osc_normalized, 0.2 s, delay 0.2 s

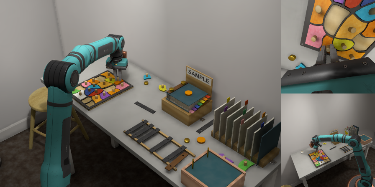R 745 343 40, 0 0 -100, -56 83 0, 12. Base. Camera -379 -1063 1212, 55 60 -58, 72 -70 -4

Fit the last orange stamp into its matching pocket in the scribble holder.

[0.000, -0.001, -0.024, 0.000, 0.000, 0.000, 1.00, 0.000, 0.000, 0.000]
